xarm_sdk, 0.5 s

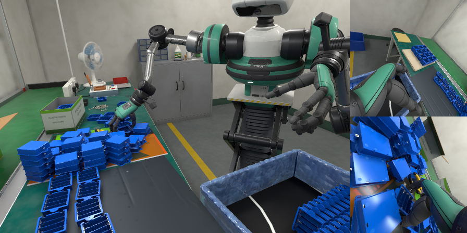R 392 -532 779, -13 -31 -94, 89 -46 3, 78, tips 15 1 124, 24 93 126, 6 93 125, -10 40 66, -22 39 59. L 563 116 1013, 35 -77 -54, -82 -53 23, 96, tips 15 12 123, 21 -106 124, 4 -106 125, -13 -107 122, -28 -104 102. Camera 1082 130 1171, -82 -46 -35, -47 88 -4
right.set_servo_cartesian([391.7, -532.2, 778.9, 178.0, 19.6, 61.7])
right.set_gripper_position(688)
right.move_thumb(15.0, 0.6, 124.3)
right.move_index(23.5, 93.4, 125.6)
right.move_middle(6.0, 93.3, 125.3)
right.move_ring(-10.1, 40.2, 66.4)
right.move_little(-21.6, 39.2, 59.3)
left.set_servo_cartesian([563.4, 116.2, 1012.5, 156.8, -54.3, -37.8])
left.set_gripper_position(850)
left.move_thumb(15.0, 11.9, 123.1)
left.move_index(21.1, -105.6, 124.2)
left.move_middle(4.0, -106.2, 125.3)
left.move_ring(-12.6, -106.9, 121.5)
left.move_little(-28.1, -104.4, 102.2)

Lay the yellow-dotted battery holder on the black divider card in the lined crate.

right.set_servo_cartesian([391.6, -532.1, 779.1, 178.0, 19.6, 61.7])
right.set_gripper_position(454)
right.move_thumb(15.1, 15.4, 124.4)
right.move_index(23.5, 80.1, 125.6)
right.move_middle(5.9, 78.4, 125.3)
right.move_ring(-10.1, 40.3, 66.4)
right.move_little(-21.4, 39.2, 59.1)
left.set_servo_cartesian([563.4, 116.2, 1012.4, 156.8, -54.4, -37.8])
